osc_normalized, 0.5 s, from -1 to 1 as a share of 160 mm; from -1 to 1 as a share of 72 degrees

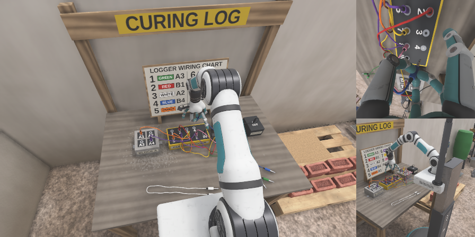R 667 -67 164, -14 -13 -98, 66 -75 0, 9, tips 0 -13 133, 89 -29 145, 7 8 131, -7 11 133, -89 -28 145. Base. Camera 20 174 976, 63 -12 -76, -18 -98 0

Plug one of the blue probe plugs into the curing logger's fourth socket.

[0.007, 0.016, -0.250, -0.006, -0.002, -0.035, 1.00, 0.000, -0.008, 0.003, 0.000, 0.000, 0.000, 0.001, 0.006, 0.007, -0.004, 0.003, 0.008, 0.000, 0.000, 0.000, 0.000, 0.000, 0.000]
